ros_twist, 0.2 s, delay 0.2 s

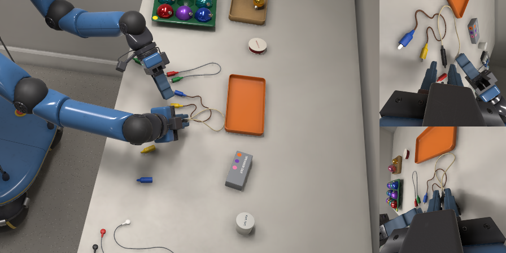R 792 -173 56, 39 71 -58, 32 -70 -64, 12. L 728 -100 70, 60 -47 -65, 30 -62 72, 26. Camera 949 -1210 1398, -8 60 -79, 97 22 7

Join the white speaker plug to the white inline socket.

right_twist: {linear: {x: 0.015, y: -0.016, z: -0.013}, angular: {x: -0.74, y: -0.48, z: 0.71}}
right_gripper: {position: 0.000}
left_twist: {linear: {x: 0.014, y: 0.014, z: -0.008}, angular: {x: 0.82, y: 0.08, z: -0.08}}
left_gripper: {position: 0.026}
